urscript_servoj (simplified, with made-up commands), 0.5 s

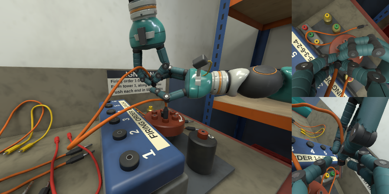R joints 44 61 -39 114 123 -13 -13, 509 -63 1040, 46 89 -5, 62 -28 73, 27, tips 0 -24 145, 12 21 147, -12 20 147. L joints 102 35 -64 96 -102 85 -29, 505 -51 1057, 34 -20 -92, -37 -93 6, 3, tips 0 9 144, 12 -11 146, -12 -11 147. Torso joints 470. Base. Head -4 13. Camera 201 -7 1072, 97 -7 -23, -7 -100 0
right: servoj([0.7749, 1.0662, -0.6813, 1.9868, 2.1406, -0.2209, -0.2207])
right: rq_move(199)
right: set_thumb([0.000, -0.024, 0.145])
right: set_index([0.012, 0.021, 0.147])
right: set_middle([-0.012, 0.020, 0.147])
left: servoj([1.7872, 0.6124, -1.1158, 1.6680, -1.7826, 1.4867, -0.5010])
left: rq_move(249)
left: set_thumb([0.000, 0.009, 0.144])
left: set_index([0.012, -0.011, 0.146])
left: set_middle([-0.012, -0.011, 0.147])
set_torso([0.470])
set_base([0.000, 0.000, 0.0000])
set_head([-0.0749, 0.2343])

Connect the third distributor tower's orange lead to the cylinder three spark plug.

right: servoj([0.8656, 1.3025, -0.7483, 1.9997, 2.1548, -0.3445, -0.0046])
right: rq_move(203)
right: set_thumb([0.000, -0.023, 0.145])
left: servoj([1.8070, 0.6574, -1.0835, 1.6889, -1.6987, 1.5455, -0.5183])
left: rq_move(255)
left: set_thumb([0.000, -0.005, 0.138])
left: set_index([0.012, 0.001, 0.141])
left: set_middle([-0.012, 0.007, 0.138])
